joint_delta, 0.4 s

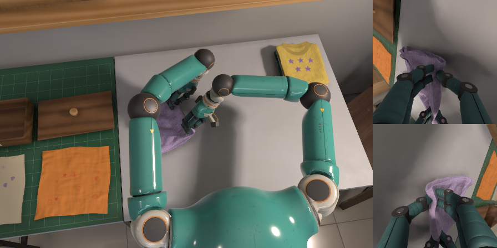R joints 113 49 -70 103 108 -65 -34, 451 62 57, -18 50 -85, -29 80 53, 2, tips 0 -12 146, 12 7 147, -12 8 147. L joints 137 30 -108 63 -69 104 -16, 561 103 58, -18 50 -85, 28 -80 -53, 2, tips 0 11 146, 12 -8 148, -12 -9 148. Torso joints 322. Base. Camera -27 165 1140, 41 -8 -91, -18 -98 0

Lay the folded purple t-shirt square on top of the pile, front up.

R560479499487509452541498t500533479i500472484m500473484 L531558523558511491510498t500467479i500529483m500528484 B500500500
